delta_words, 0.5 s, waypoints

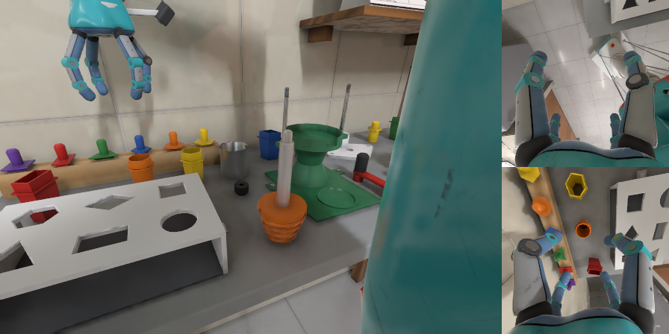R -214 45 388, -1 100 0, -51 0 -86, 81, tips 0 -51 123, 43 0 123, 0 43 123, -43 0 123. L -342 -88 -31, 0 100 0, 56 0 83, 126, tips 0 73 123, 73 0 123, 0 -73 123, -73 0 123. Base. Head -56 25. Camera 241, 0 43 90, 100 0 0

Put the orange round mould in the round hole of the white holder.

R right 6 down 72 away 10 ccw 1 close 34t500516499i479500497m500479497r521500497 L right 1 down 1 tipaway 0 B501500499 E501500
